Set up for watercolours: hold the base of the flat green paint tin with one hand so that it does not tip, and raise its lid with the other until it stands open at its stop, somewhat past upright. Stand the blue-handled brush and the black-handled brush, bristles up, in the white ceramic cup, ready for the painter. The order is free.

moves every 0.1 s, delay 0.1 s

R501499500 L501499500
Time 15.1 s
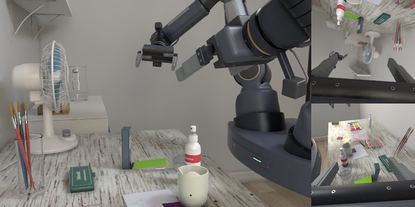C509 R500511522490539408401491507110e565441555 L524509397455543578414504449110e603440389

R498502498501500500500 L499502503499500501500
R494506495502499500496 L495506507497501502496
R486514489504498501500 L488513516493502505500
R477522483507498501496 L480520524490503507500
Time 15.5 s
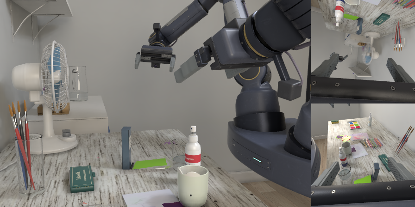C509 R499513521491541409401491506106e564442555 L522511398455544578414501449106e603440388

R470528478509497501500 L474526531487503509500
R467531476510497501497 L472529533486503510495
R466532475511497502500 L471530535485503510500
R465532474511496502497 L470530535484503510497
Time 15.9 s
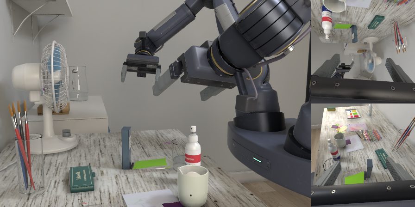C509 R486525512494552415401489500099e553446556 L511522411452552571413481455101e599441386

R466531475511496501500 L470529535484503511500
R465532475511497501496 L470529534485503511497
R465532475511497502500 L471530535485504511500
R466532476511497502497 L471529534485503510497
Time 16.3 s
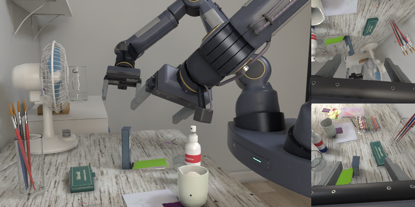C509 R471538501498564423401488493092e537453553 L498534425447559561415460465095e588445383

R466531476511497501500 L470528534485503510500
R466531475510497501497 L469529535484503511497
R466531476510497502500 L470530534485504511500
R468532477510497502500 L471528533485503510497e449567469
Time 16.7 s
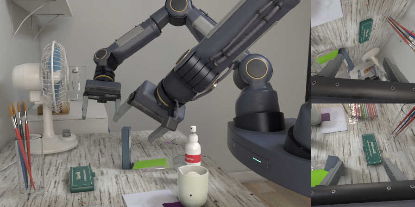C509 R457552491501575434402489486086e522462544 L486546440442563551421442481089e570455376

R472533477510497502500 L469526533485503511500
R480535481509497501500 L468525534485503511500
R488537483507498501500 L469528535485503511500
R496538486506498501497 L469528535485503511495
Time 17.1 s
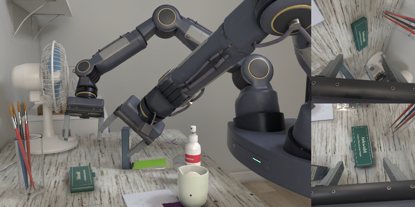C509 R446566482503583444403489479086e510474531 L473558453435564541429429498086e549479370

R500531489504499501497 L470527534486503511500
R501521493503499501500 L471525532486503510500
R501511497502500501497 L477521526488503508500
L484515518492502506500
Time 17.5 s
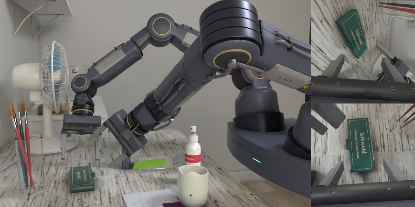C509 R445578478503586449403490477086e506481525 L461569467428562531440421517081e532492385

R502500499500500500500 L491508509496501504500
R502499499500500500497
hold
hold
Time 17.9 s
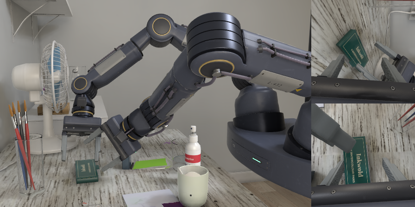C509 R445579478502586450403489477083e506482524 L457572471425560529444420522081e527497392

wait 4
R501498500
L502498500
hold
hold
